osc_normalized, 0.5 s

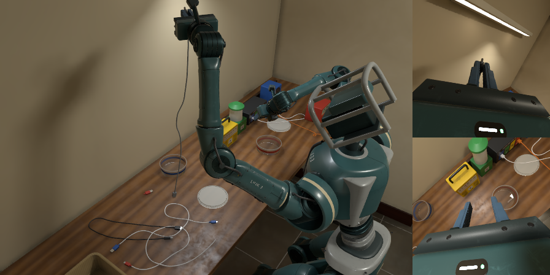R 489 -178 252, 60 -28 -75, -42 -91 0, 44. L 507 245 788, 87 -49 8, -49 -87 1, 9. Base. Camera -244 961 1087, 56 -59 -58, -73 -69 0

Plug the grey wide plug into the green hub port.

[0.000, 0.000, 0.000, 0.000, 0.000, 0.000, 0.20, 0.000, 0.000, 0.000, 0.000, 0.000, 0.000, 1.00, 0.044, -0.506, 0.199]
